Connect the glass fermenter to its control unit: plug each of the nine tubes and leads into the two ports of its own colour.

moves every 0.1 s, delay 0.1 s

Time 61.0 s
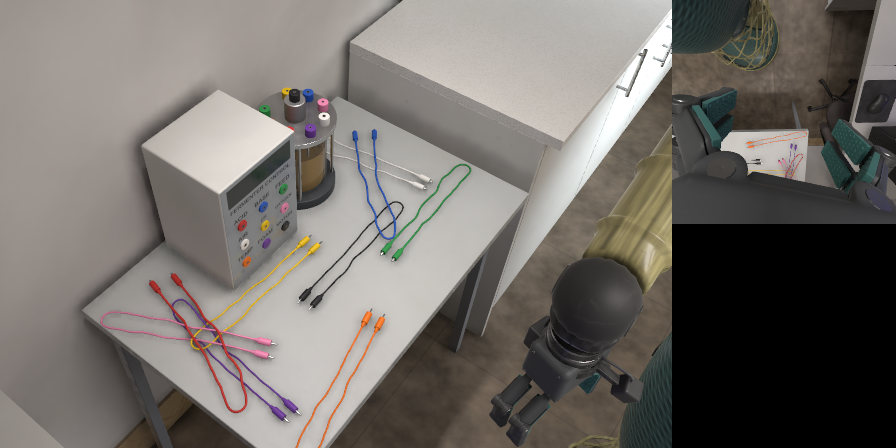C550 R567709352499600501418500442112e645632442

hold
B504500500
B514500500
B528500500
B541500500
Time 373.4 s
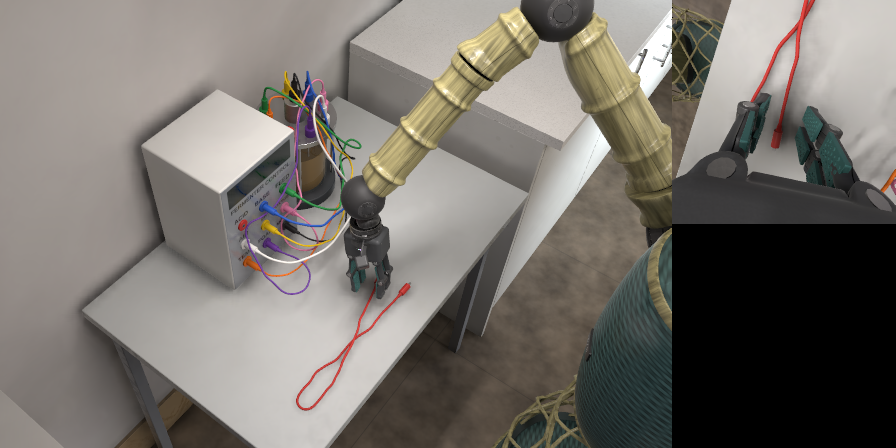C550 R522811472511599487410516542058e591664505

R503494501512499504500
R503495500511499503500e504488459
R501497500508499502500e503492471
R501498500504500501500
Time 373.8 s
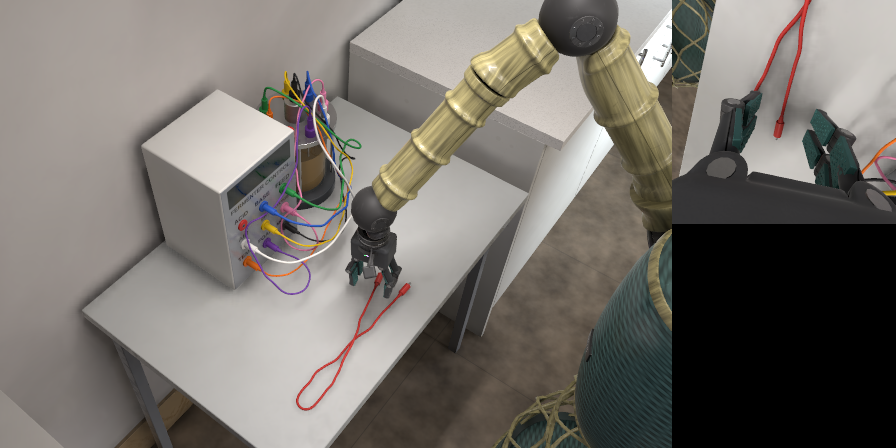C550 R524809472505600505409502542066e593657485

R501499501
hold
hold
hold
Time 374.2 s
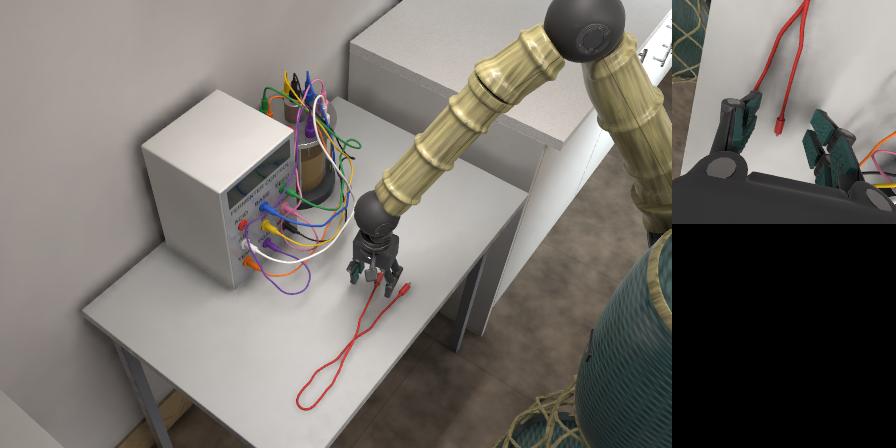C550 R524808472504600509409500542066e594656481

R500504501499498501460
R501508502498495501460
R502509502498494501460
R502509502498495501500
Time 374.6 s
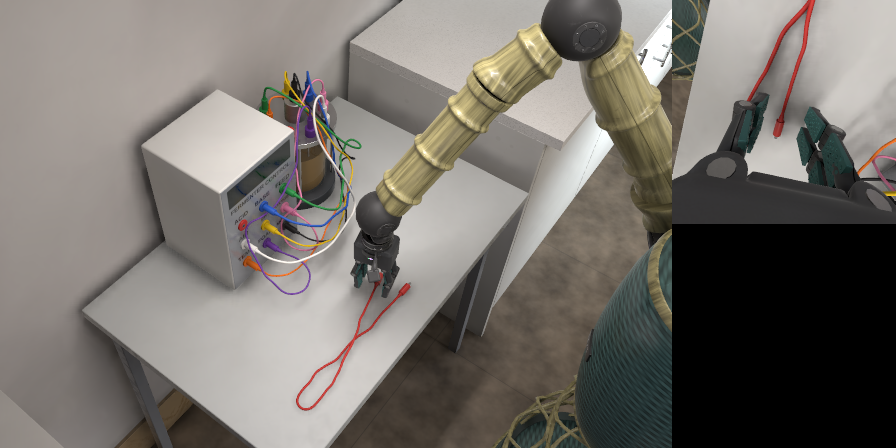C550 R524811472503600507407500537038e593656483

R502510501
R501511501
R500511500
R500509500
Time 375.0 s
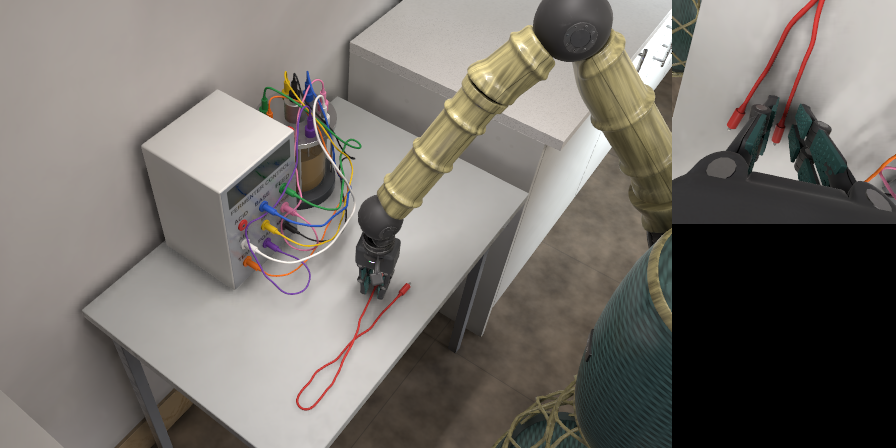C550 R525815473502600506406500534026e591658485

R500506500
R500504500
hold
R500502500500500500490
R500502500500500500490
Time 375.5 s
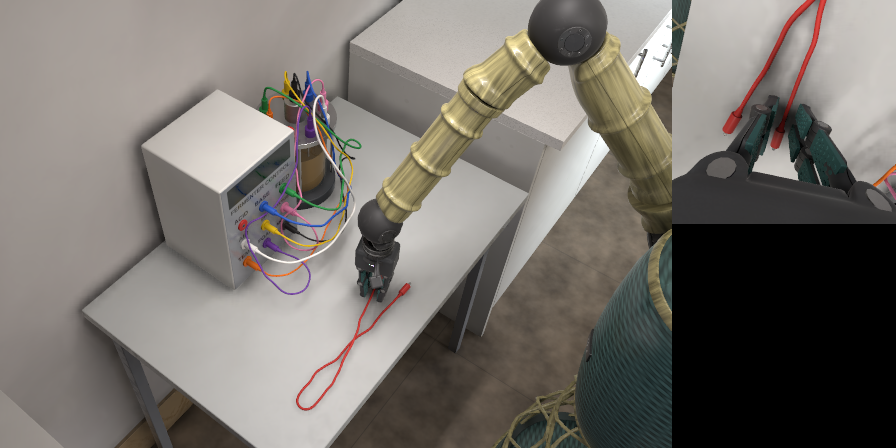C550 R525817473502600505406500534026e589660484

R500502500500500500490
R500501500500500500486
hold
hold
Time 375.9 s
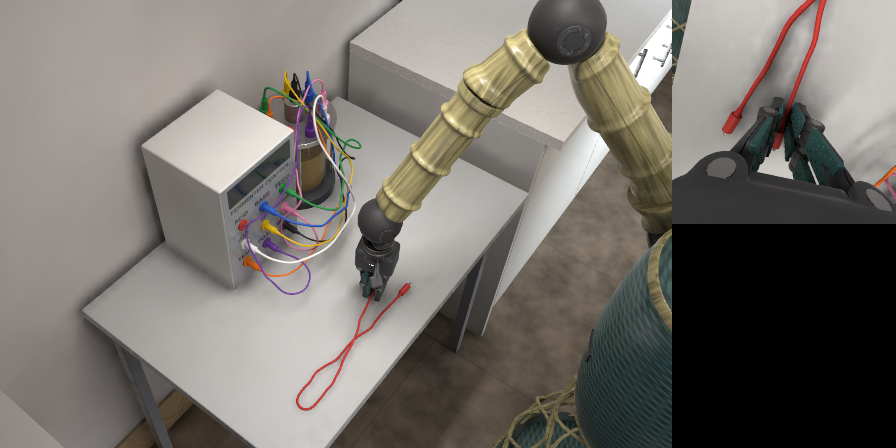C550 R525817473502600505406500534013e589660485

hold
hold
hold
hold
R500488500
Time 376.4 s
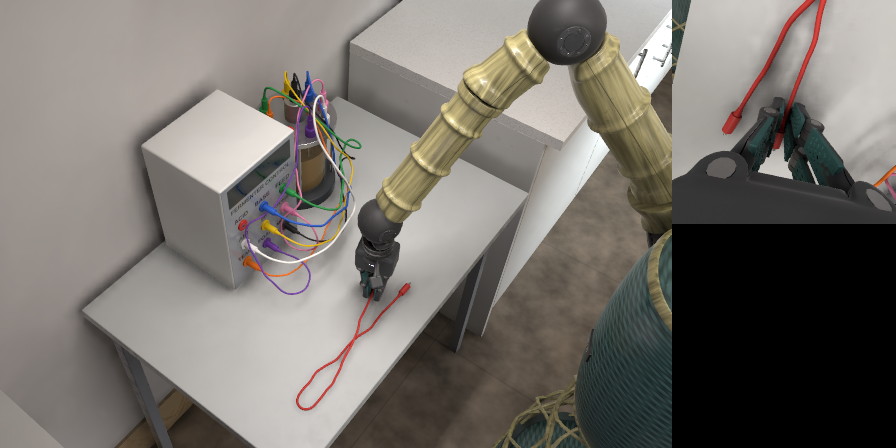C550 R525817473502600505406500534012e589660485

R499473499500499500500e518488507
R495458497500495500500e525484512
R489452495500490500500e525486514
R477454492500479499500e515494520
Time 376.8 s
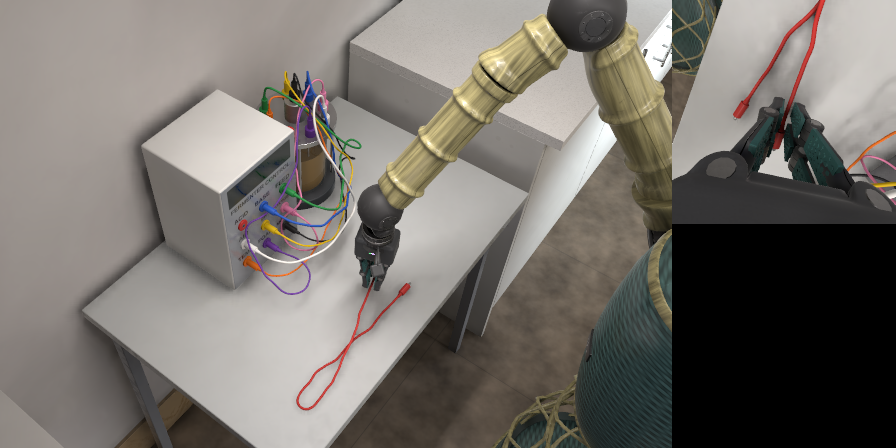C550 R523804472501600505404500529012e596655487

R466460489500469499500e502504525
R459467487500463500500e493512526
R458472487500461500500e487518525
R457473487500461500500e483521523
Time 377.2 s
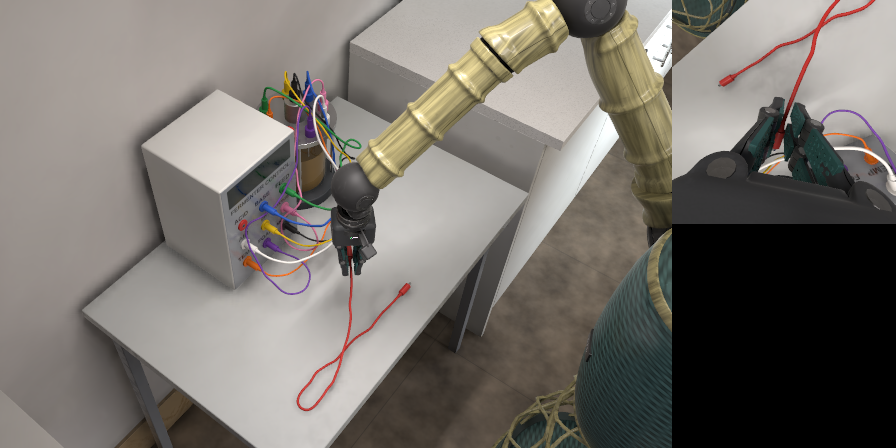C550 R509787468500600506402501483012e599656497

R455474488500461500500e480523521
R453477491500462501500e476525518
R451480496500466501500e475527514
R453485506500476501500
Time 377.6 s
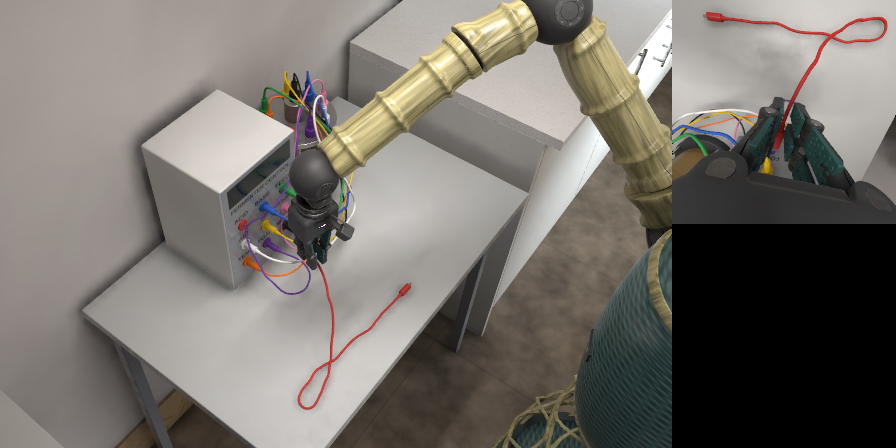C550 R489776464497600505427501432012e590666506

R457492514500485501500
R469497515
R480500511
R490500507500500500500
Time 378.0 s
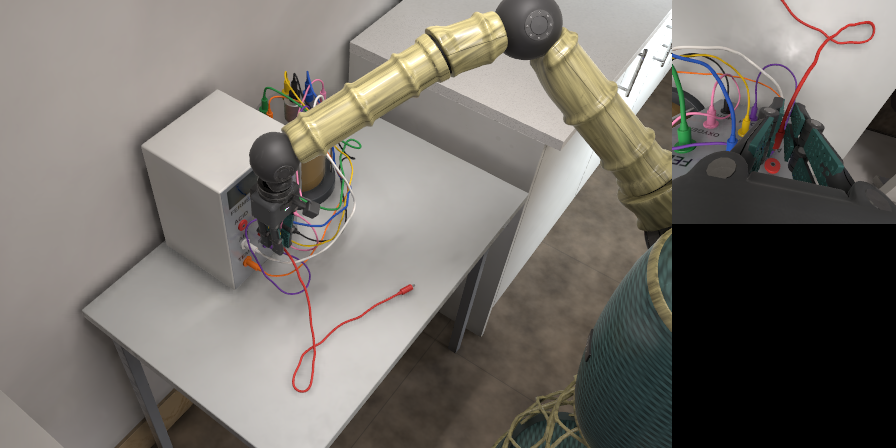C550 R473773469496600504441501419012e581675508

R495500503
R497501501
Re499502503
hold
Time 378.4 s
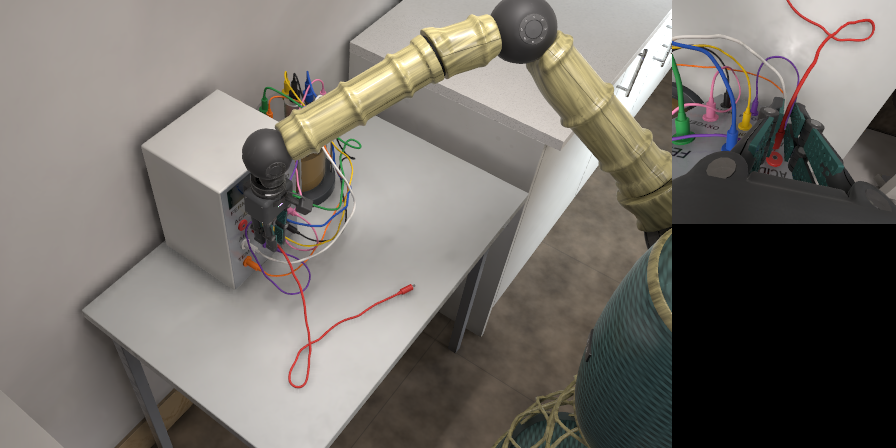C550 R470773471496600504441501419012e580677508

hold
hold
hold
R499499499
R498499498
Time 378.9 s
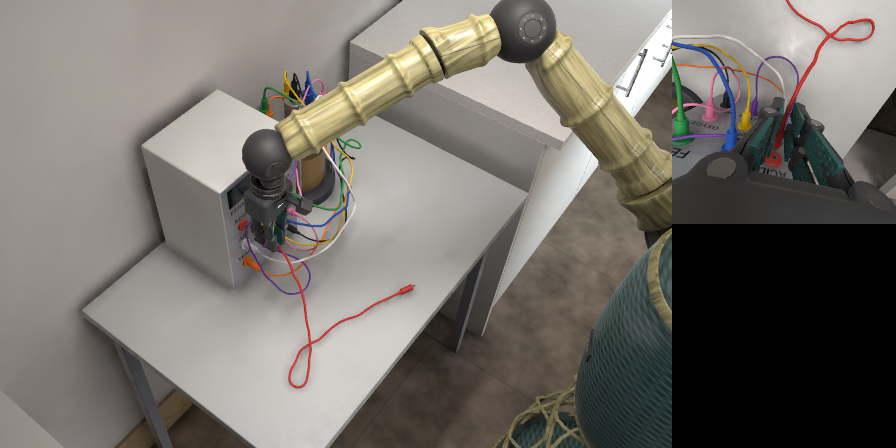C550 R470773470496600504441501419012e579678509

R497500498
R497500499500500501500
R496499501
R496499502
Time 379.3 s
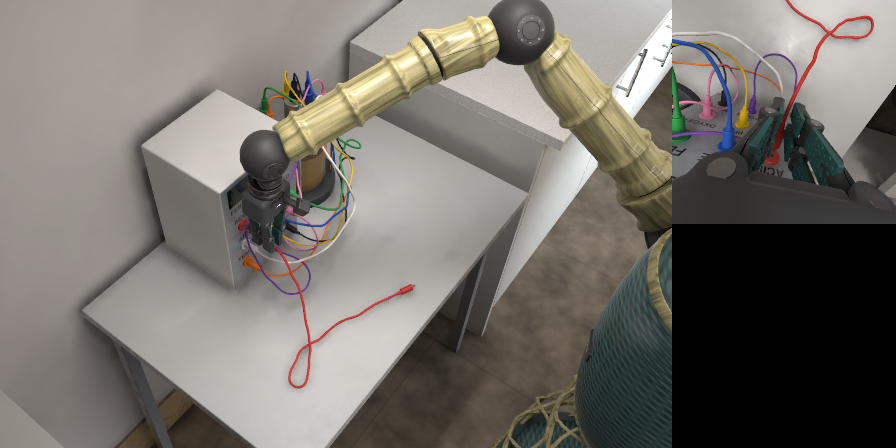C550 R469773470496600504441501419012e579678508

R496500503
R496501503
R496500503
R496500502
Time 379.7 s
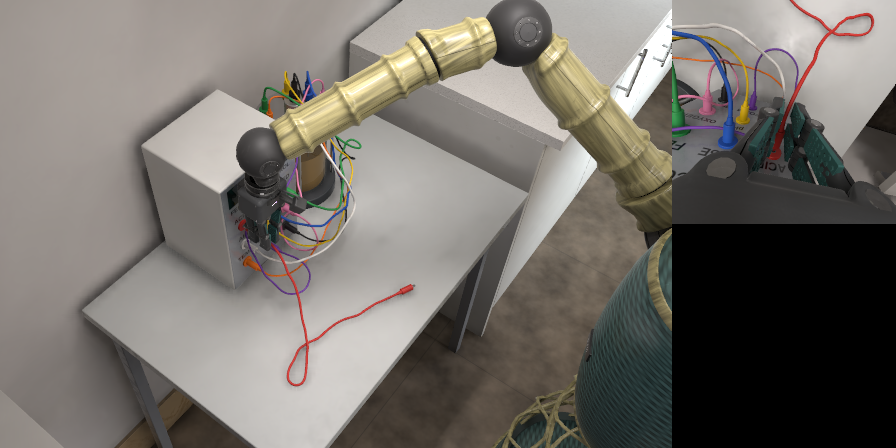C550 R467773471496600504441501419012e578679508

R497499502
hold
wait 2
R497500502
R495500504
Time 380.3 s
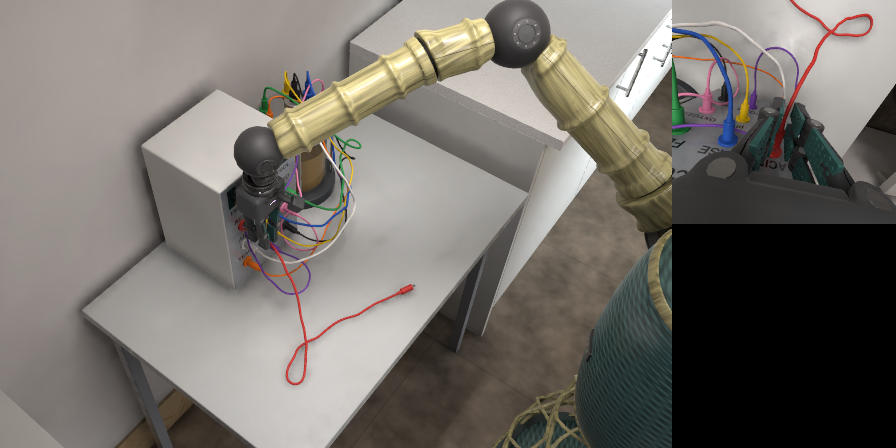C550 R467773472496600504441501419012e577680508

R493500505
R492500505
R491500506
R490500507501499502500
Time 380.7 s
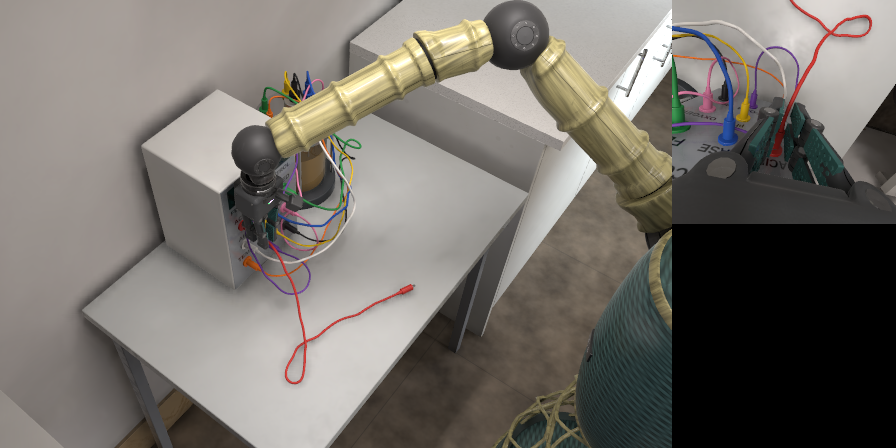C550 R466773472497600504441501419012e576681508

R489500508
R489500507
hold
hold
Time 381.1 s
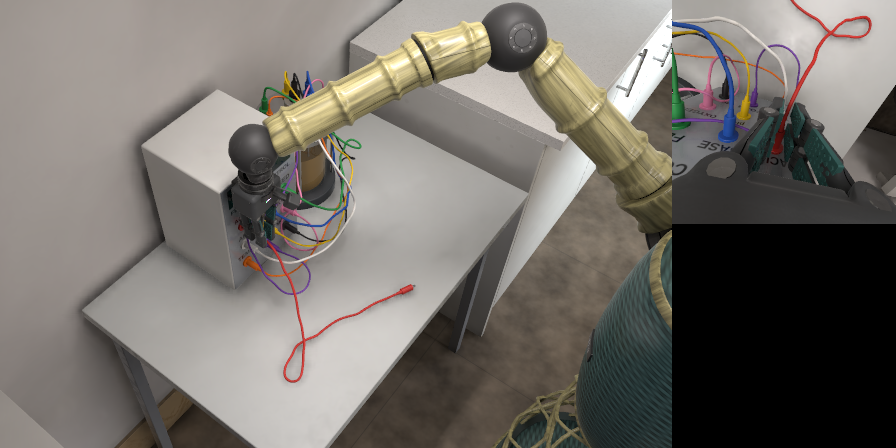C550 R465773473498600504441502419012e575682508

R491500508
hold
R492500507
R495500505
R498500502
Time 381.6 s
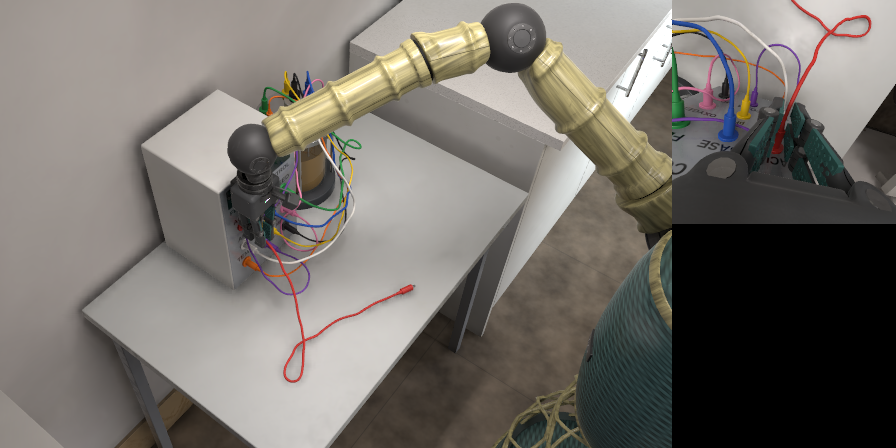C550 R465773473498600503441501419012e575682508

R501500500e504497502
R502500500501500501514
hold
hold
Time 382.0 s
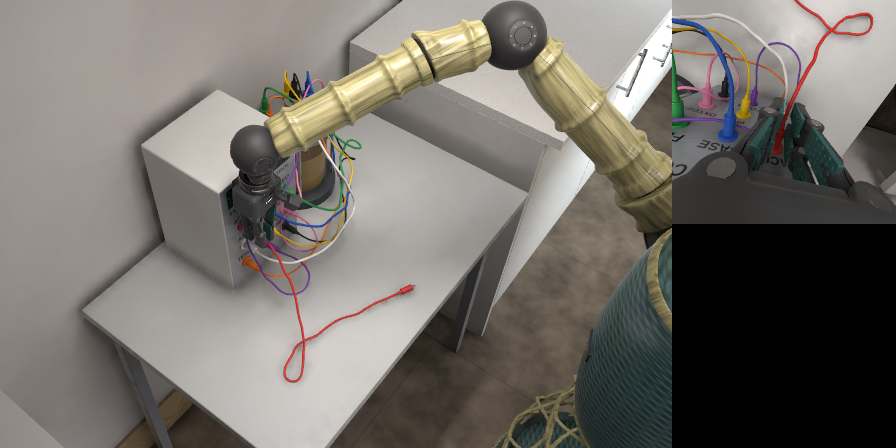C550 R465773473496600504442501419012e576681508

hold
hold
hold
hold
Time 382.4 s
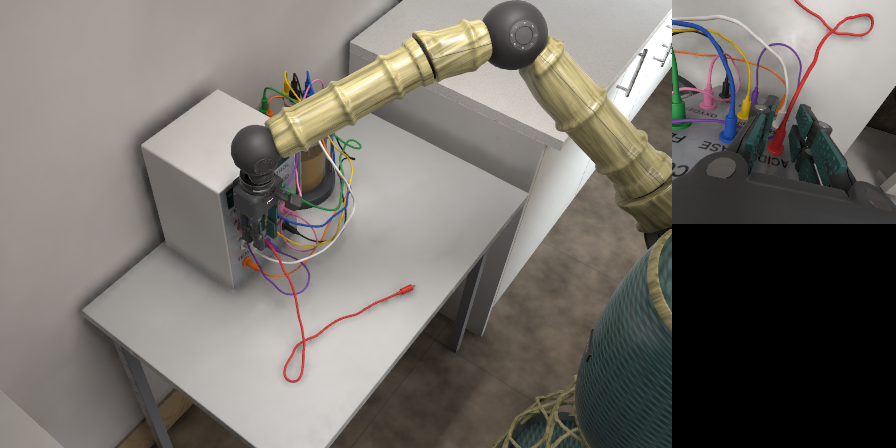C550 R465773473496600504441501419027e576681508

R500500499
hold
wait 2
R503488498
R507477495
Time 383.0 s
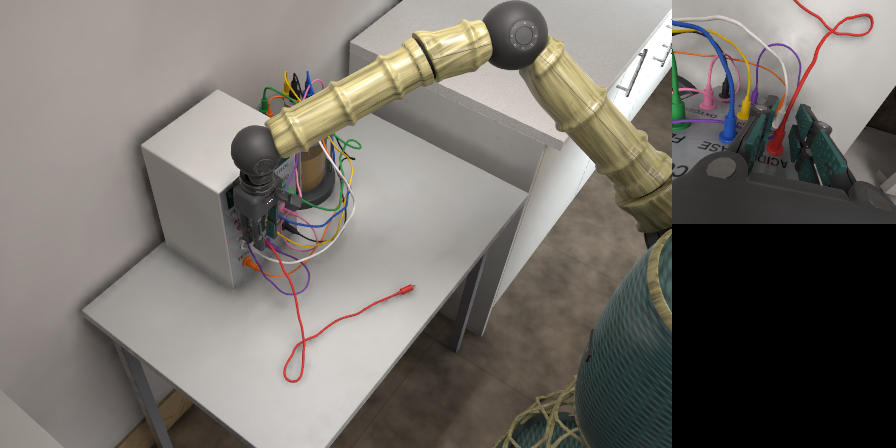C550 R465773473496600504441501419027e576681508

R513469493500503500500
R518470493500508500540e518480498
R525482495500516500500e521478498
R533496496500525500500e524475494
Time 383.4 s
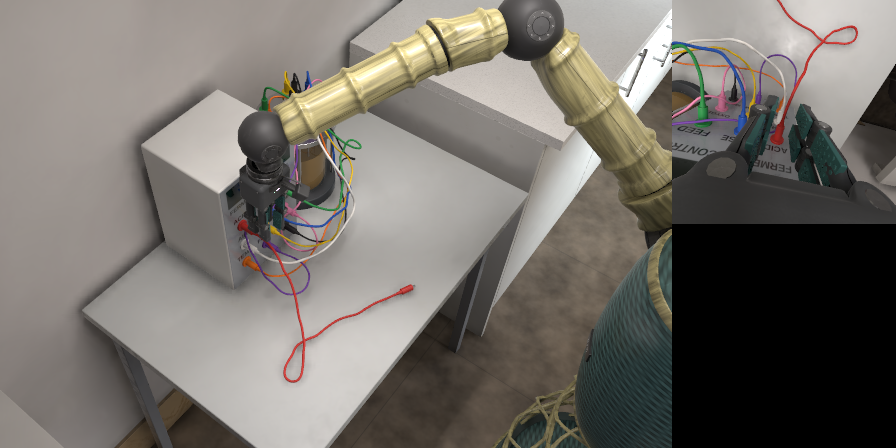C550 R470762470496600505437501423027e582673507

R539507497500532500500e526473490
R542512497500536500500e526472486
R543517498500537499500e525474482
R543519499500537499500e523476479
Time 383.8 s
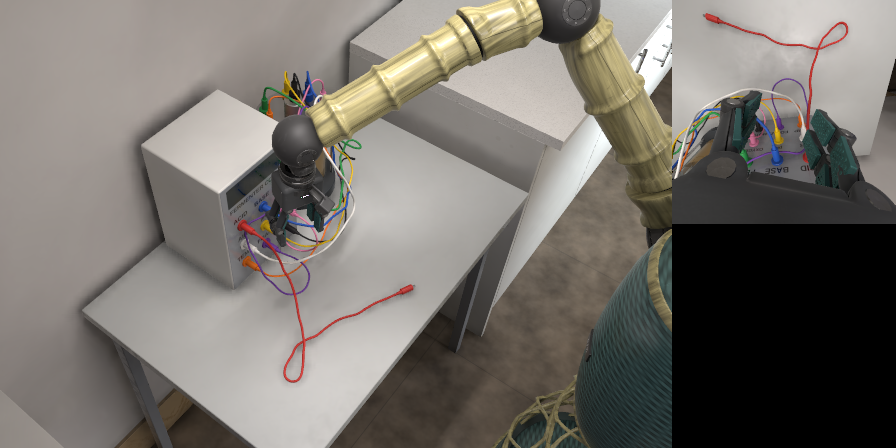C550 R486763469497600506409500458067e594662503

R542521499500537499500e521478477
R542521499501538499500e519480474
R542522499501538499500
R541524499500537500500
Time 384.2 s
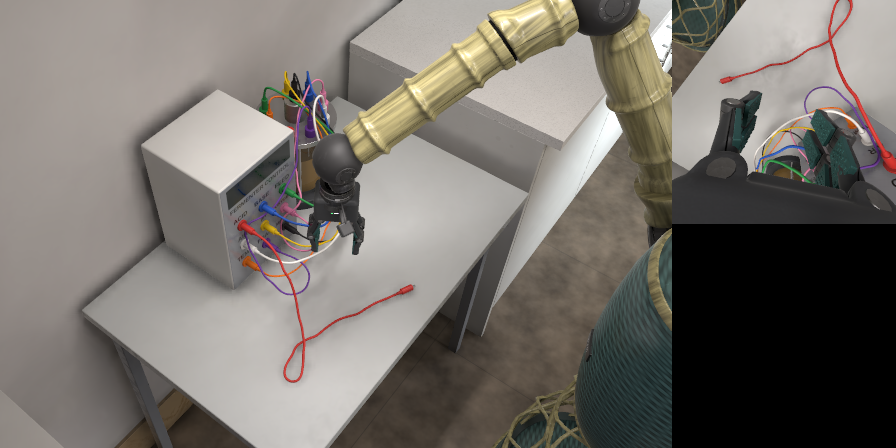C550 R505772468501600507401500514067e603652492

R541526500500537500500e513487470
R541529501500536499500e509491471
R538534501500534499500e503495471
R534539502501531500500e495500474
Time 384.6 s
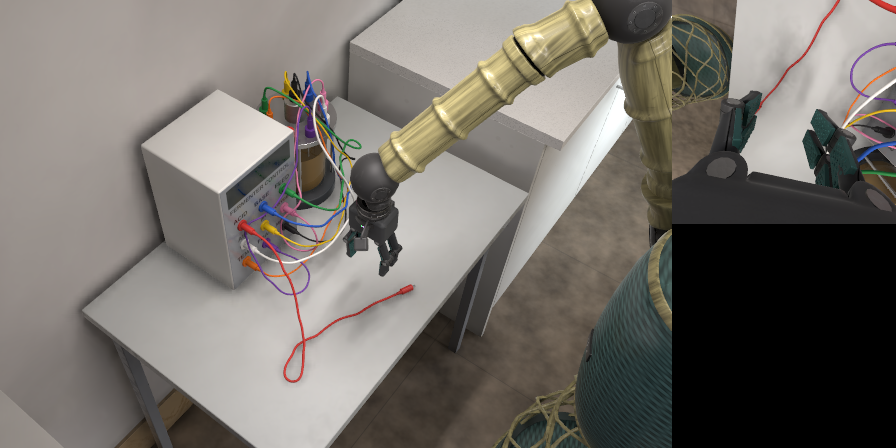C550 R523784468504600506424500565067e609646479

R524541502501522500500
R514541502500511499500
R506533502500504499500
R502520501500501500500
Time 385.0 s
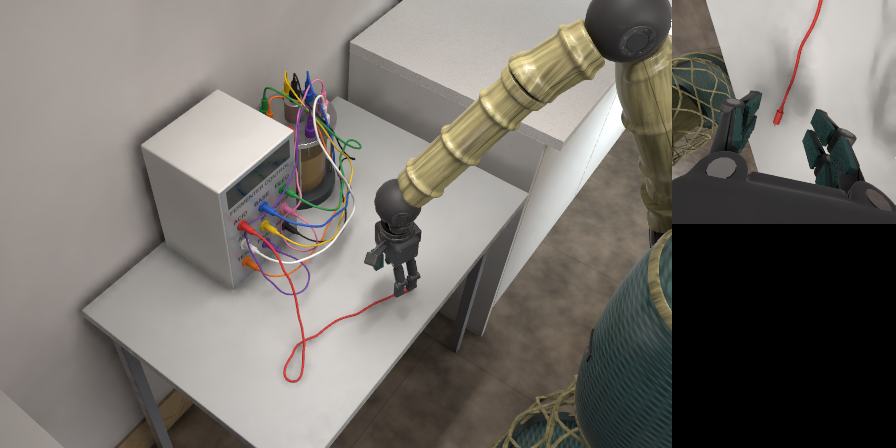C550 R535802469506600504450499586067e603648470

R502510500
R501505500
R500503500
hold
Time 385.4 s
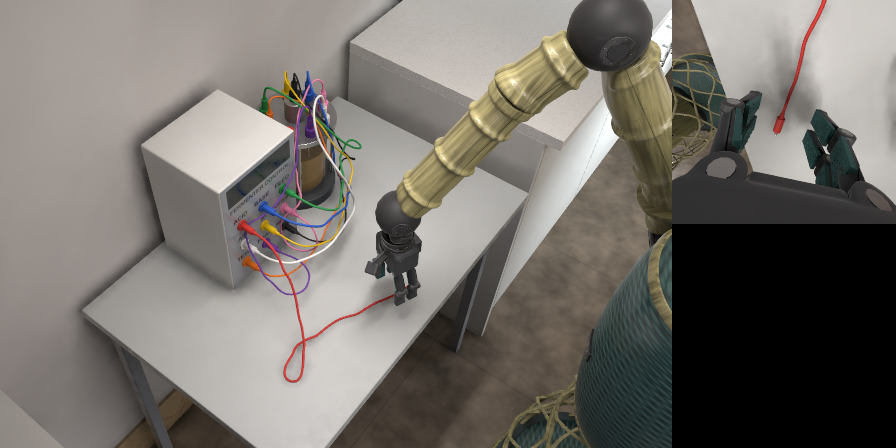C550 R535808469506600504451499587067e599651469

hold
R500503500500500500460
R501506500500500500460
R501508501500500500460
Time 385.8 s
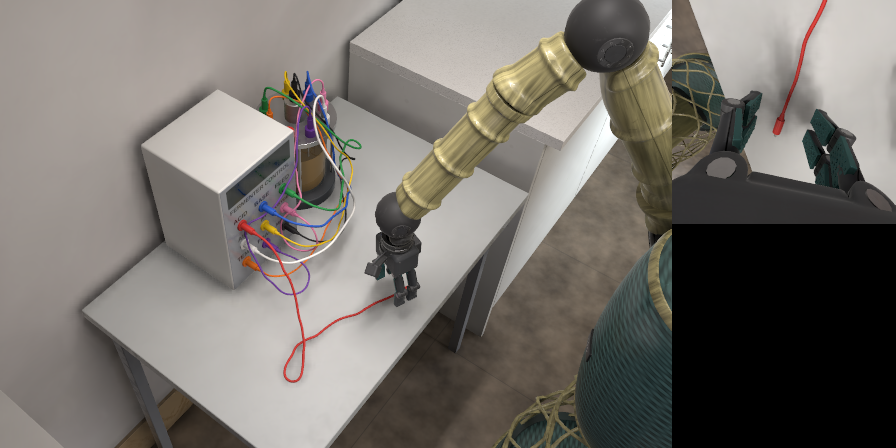C550 R535809469506600504450500587060e598651469

R501508501500500500475
R501510500e493505492
R500511500e492506489
R500511500
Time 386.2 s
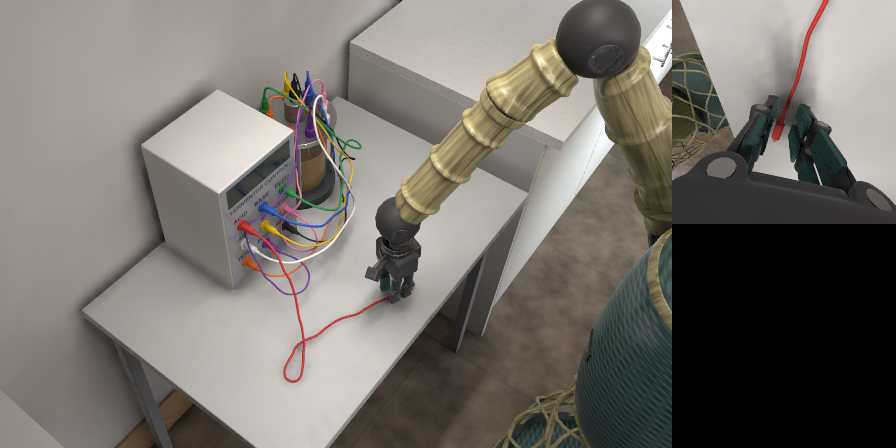C550 R536814470507600504450500587026e595653468

R500509500
R501506501
R501503500
hold
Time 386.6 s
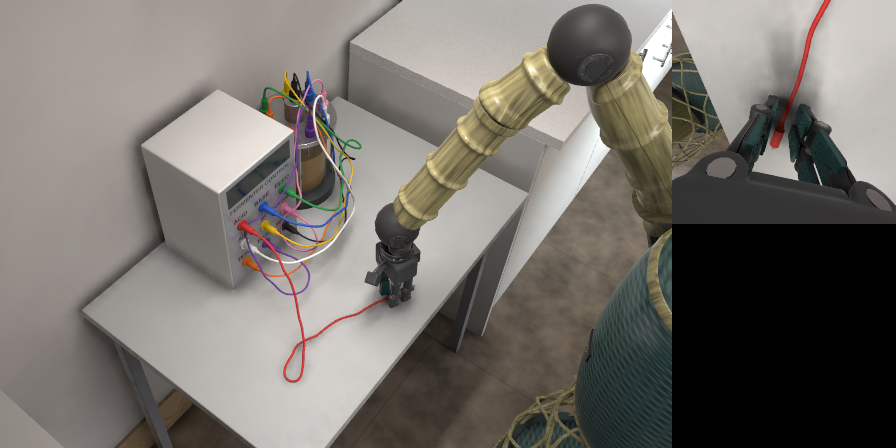C550 R536817470507600504450500587026e592655466

R500501500
R500501500500500500475
hold
hold
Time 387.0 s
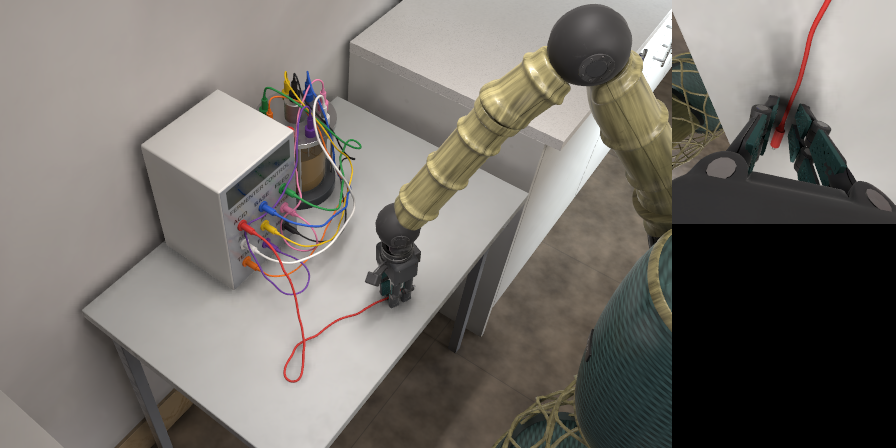C550 R536817470506600504450500587018e592655466

hold
hold
hold
R500488500
R499474500500498501500
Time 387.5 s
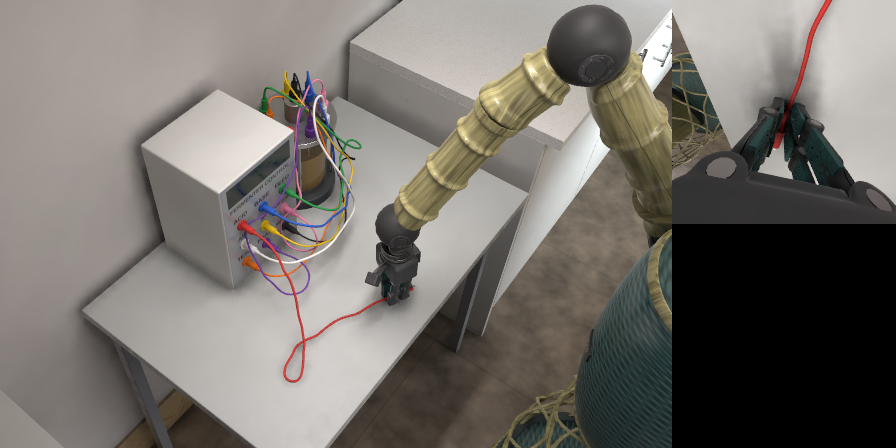C550 R536817470507600504450500587013e592656466

R498459504498491502500e532479517
R496451508497482504500e540477536
R493452513495474505500
R491456515493468506500
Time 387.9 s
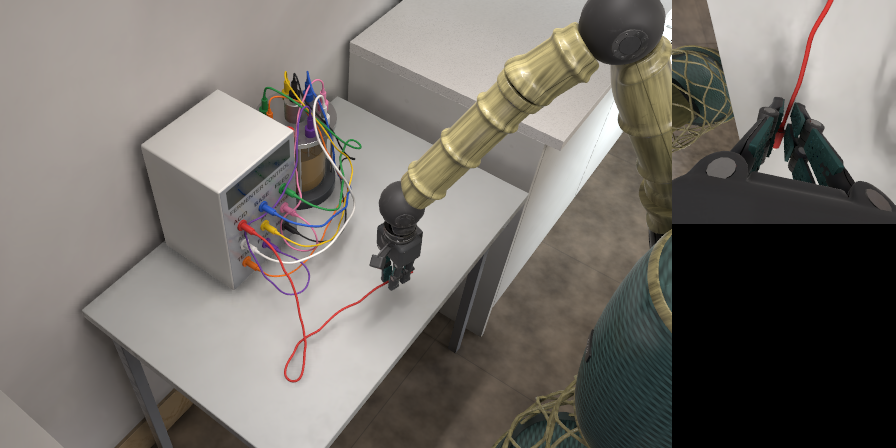C550 R535801471502600503439499579013e605647473

R490462517491464505500e532497563
R490466518491462505500e525501549
R490468517490462504500e520507551
R490469516490463502500e515517564
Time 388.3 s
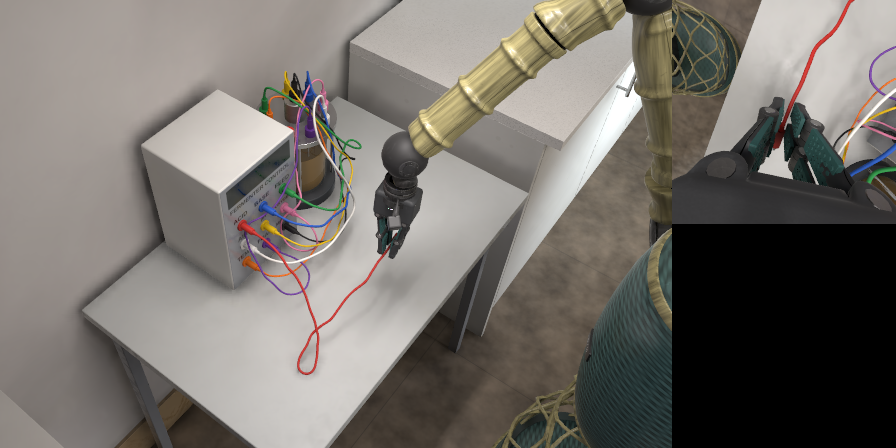C550 R531784479496599490407500537013e620645498

R490471518489462500500
R490473519489461499500
R489474519489461497500
R489475518490461495500
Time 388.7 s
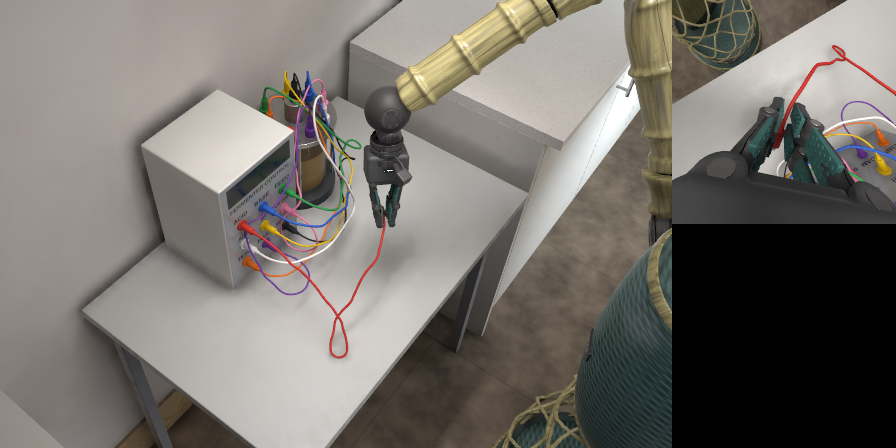C550 R527771487505596474402500481013e625655526

R489476519491461494500e474534529
R489477520491460493500
R489477520492460491500
R488478519494460490500
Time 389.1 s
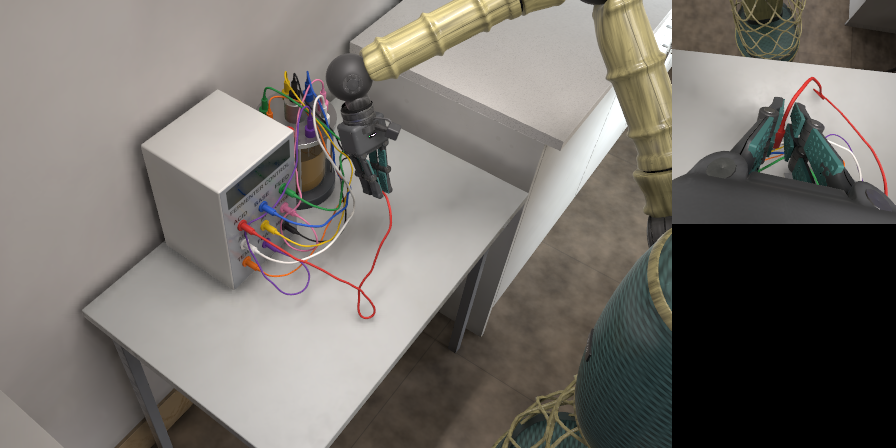C550 R522759496530591471430500429013e616669540

R487479518496460489500e459519487
R487480518498460488500e459513477
R486482518500460487500e462497455
R485482517501460487500e467483436
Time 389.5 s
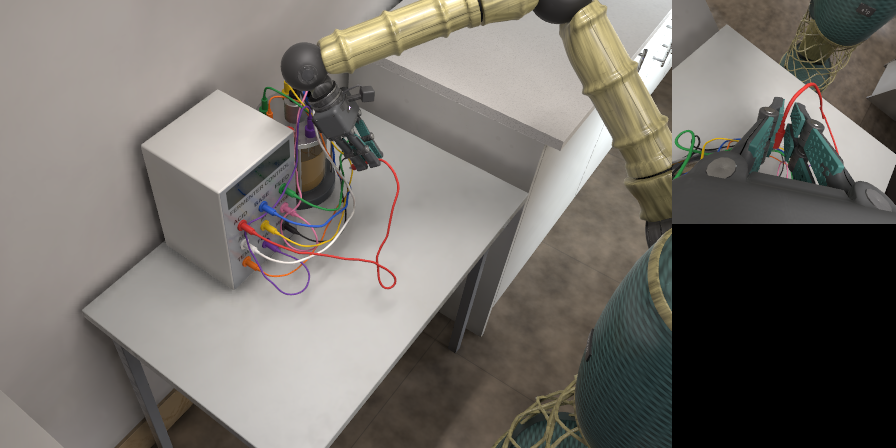C550 R517750505556582490482500402013e600677536

R485480516503459488500e474476427
R485480517506459489500e481475425
R484481518508459489500e489475424
R483482516509459490500e497475422
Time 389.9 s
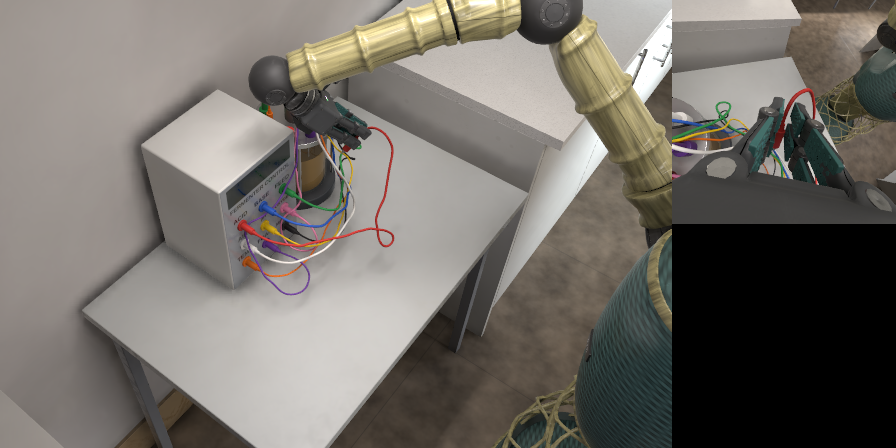C550 R511742514566570528540500408013e588669508

R483482514511459491500e506474423
R483482513512459492500e515476443
R483483512513459494500e523477469
R483486513513459496500e530477493
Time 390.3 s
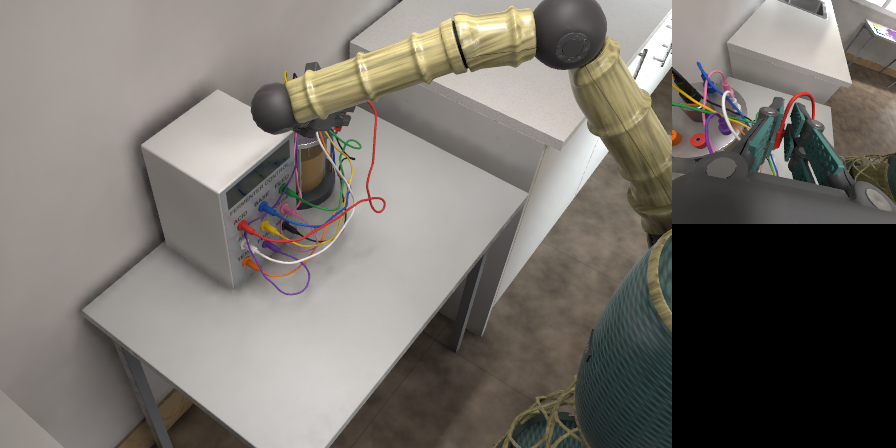C550 R504734521545554571584500446013e590659480

R481487512514459498500e533478501
R479488511514459499500e533479500
R475494510515460501500e528483499
R471500509516462504500e520489502
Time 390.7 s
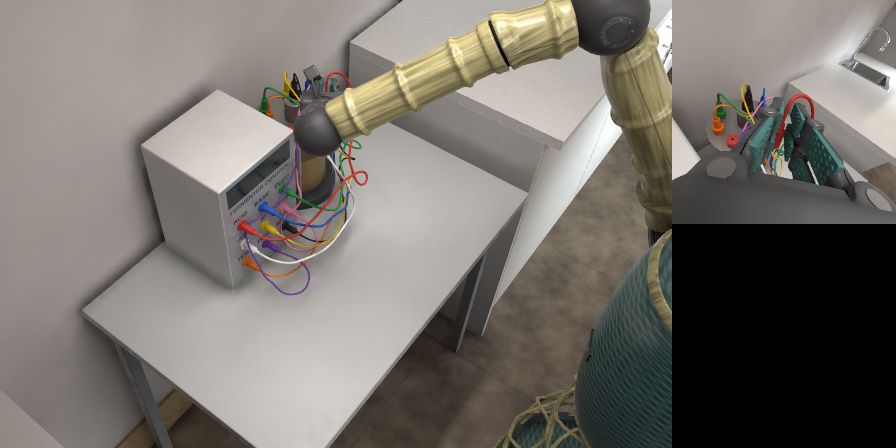C550 R495728528497536593600500503013e603650479

R470508509514465505500e510496506
R471515508512469506500e499500501
R476523506510473506500e488505495
R481534502507480505500e480512501
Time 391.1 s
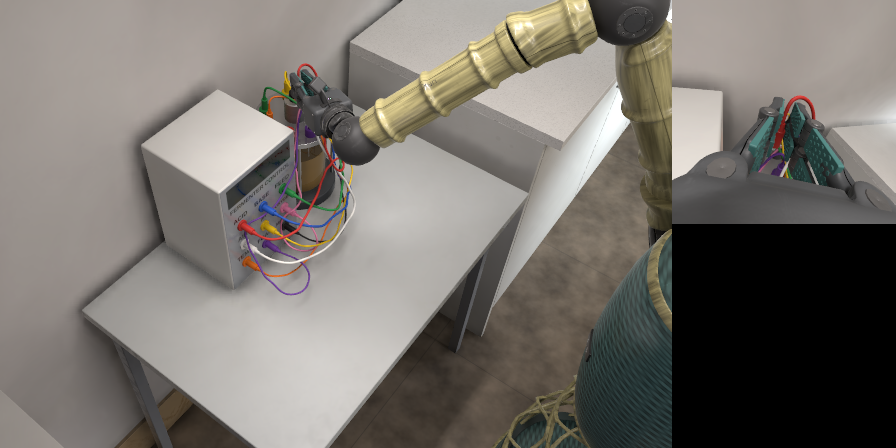C550 R483730533450514585586500551013e607647480

R487539501504487503500e475516500
R493531501
R499519498
R501509497
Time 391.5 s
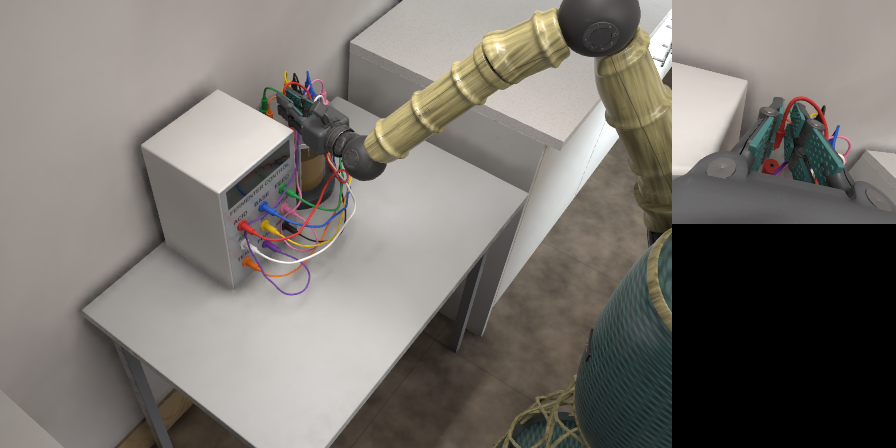C550 R477744534433506574574499568013e598653480

R500506499
R500503500
hold
hold
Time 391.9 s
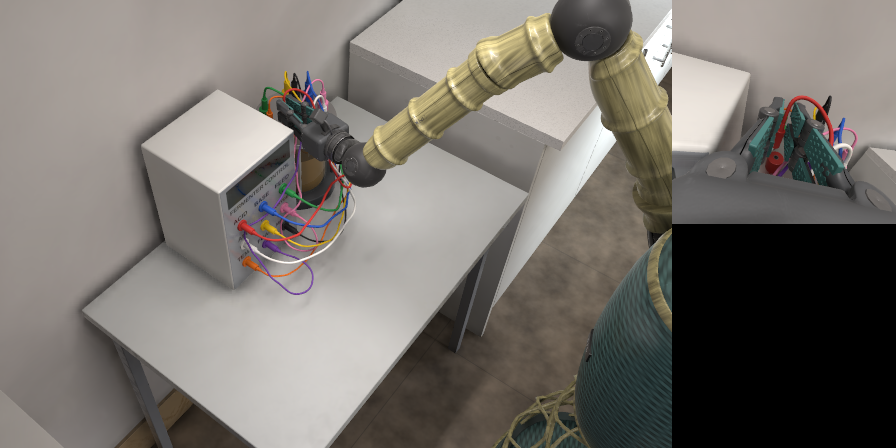C550 R477747533433506574574499568013e596654480

hold
hold
hold
R501500502
R502501503500500499500
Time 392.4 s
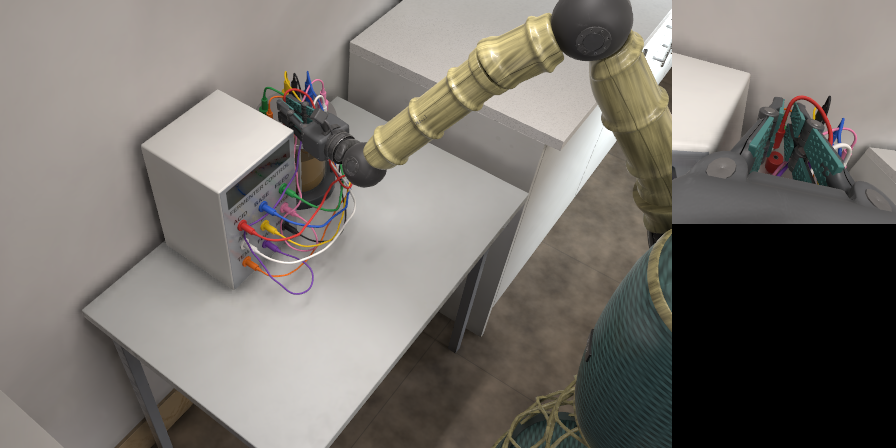C550 R477747533433506574574499568013e596654479

R503502503
R503502502
R502503501
R501505501
